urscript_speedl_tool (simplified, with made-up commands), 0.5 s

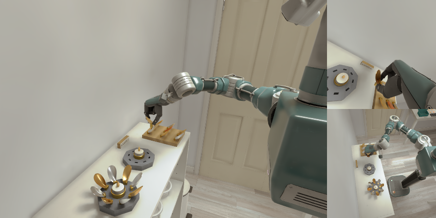R -30 351 759, -8 99 13, -85 -13 52, 2, tips 14 34 124, 16 58 125, 7 45 63, -10 43 56, -22 42 51. Camera 490, 2 36 93, 100 -6 0

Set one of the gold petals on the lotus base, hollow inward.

speedl(in_tool([0.183, 0.024, 0.034, 0.08, -0.14, 1.57]), a=5)
rq_move(255)
set_thumb([0.000, 0.000, 0.000])
set_index([0.000, 0.000, 0.000])
set_middle([0.000, 0.000, 0.000])
set_ring([0.000, 0.000, 0.000])
set_little([0.000, 0.000, 0.000])
